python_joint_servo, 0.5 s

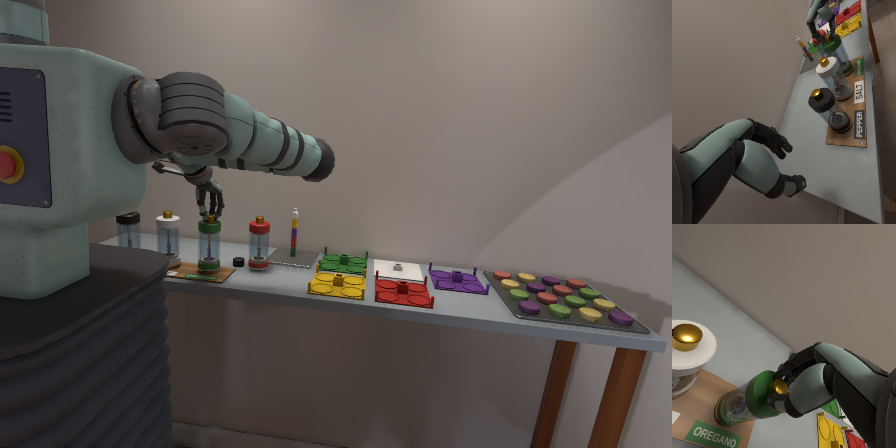R joints 67 47 -70 134 89 -134 157, 384 -111 1005, 0 0 -100, 97 -26 0, 15, tips 12 25 104, 20 52 105, 5 53 105. L joints 102 100 -114 136 86 -34 30, 370 263 1046, -1 0 -100, -77 64 0, 33, tips 13 -17 104, 20 -62 105, 6 -62 105. Torso joints 319. Base. Camera -517 -514 1244, 97 8 -24, 11 -99 8
right.servo_j([1.167, 0.821, -1.229, 2.338, 1.556, -2.342, 2.747])
right.gripper.move(0.015)
right.move_thumb(0.012, 0.025, 0.104)
right.move_index(0.020, 0.052, 0.105)
right.move_middle(0.005, 0.053, 0.105)
left.servo_j([1.774, 1.751, -1.985, 2.369, 1.500, -0.596, 0.516])
left.gripper.move(0.033)
left.move_thumb(0.013, -0.017, 0.104)
left.move_index(0.020, -0.062, 0.105)
left.move_middle(0.006, -0.062, 0.105)
torso.move(0.319)
base.move(0.000, 0.000, 0.000)

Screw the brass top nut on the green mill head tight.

right.servo_j([1.163, 0.811, -1.224, 2.331, 1.575, -2.366, 2.763])
right.gripper.move(0.019)
right.move_thumb(0.012, 0.022, 0.105)
right.move_index(0.020, 0.055, 0.105)
right.move_middle(0.005, 0.056, 0.106)
left.servo_j([1.773, 1.750, -1.985, 2.368, 1.500, -0.594, 0.515])
left.gripper.move(0.032)
left.move_thumb(0.013, -0.016, 0.105)
left.move_middle(0.006, -0.063, 0.105)
